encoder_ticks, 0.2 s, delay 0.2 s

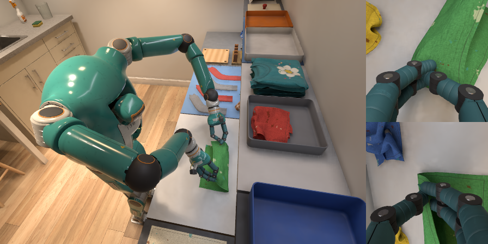R joints 88 37 -103 105 43 -74 -74, 501 -108 81, 55 -17 -82, -83 0 -56, 0, tips 0 -3 145, 12 0 144, -12 3 147. L joints 79 56 -102 93 -76 12 -115, 515 108 62, 31 -59 -74, -89 -46 0, 0, tips 0 -1 143, 12 3 145, -12 -2 146. Torso joints 485. Base. Camera 526 -557 877, -20 67 -71, 97 22 -7
3051,2474,880,3238,2534,1203,1206,0,0,-3,145,12,0,144,-12,3,147,2944,2684,887,3104,1183,2187,741,0,0,-1,143,12,3,145,-12,-2,146,485,0,0,2048

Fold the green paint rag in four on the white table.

3012,2453,851,3273,2444,1160,1286,0,0,26,126,12,-19,133,-12,-21,133,2888,2693,924,3112,1196,2183,671,0,0,-23,128,12,22,133,-12,19,134,485,0,0,2048
